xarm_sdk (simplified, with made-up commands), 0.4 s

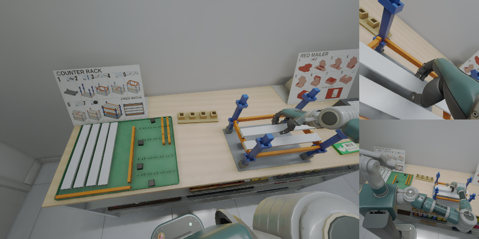R 320 -571 1013, 0 1 -100, 98 -21 0, 35, tips 15 21 124, 24 71 125, 7 71 125, -10 42 56, -22 42 51. Base. Head -19 52. Camera 121 -31 1536, 58 -20 -79, -32 -95 0
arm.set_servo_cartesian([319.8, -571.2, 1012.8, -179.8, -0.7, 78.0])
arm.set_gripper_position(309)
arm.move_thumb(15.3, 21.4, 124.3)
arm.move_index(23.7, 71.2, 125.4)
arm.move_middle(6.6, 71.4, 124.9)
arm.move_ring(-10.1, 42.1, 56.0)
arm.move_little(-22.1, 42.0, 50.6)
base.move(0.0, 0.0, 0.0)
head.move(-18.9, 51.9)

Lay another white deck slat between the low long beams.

arm.set_servo_cartesian([320.5, -570.7, 999.8, -179.7, 0.2, 78.0])
arm.set_gripper_position(177)
arm.move_thumb(16.3, 34.7, 121.8)
arm.move_index(23.0, 64.5, 124.1)
arm.move_middle(6.3, 64.7, 122.9)
arm.move_ring(-10.6, 41.7, 56.6)
arm.move_little(-21.7, 42.0, 50.5)
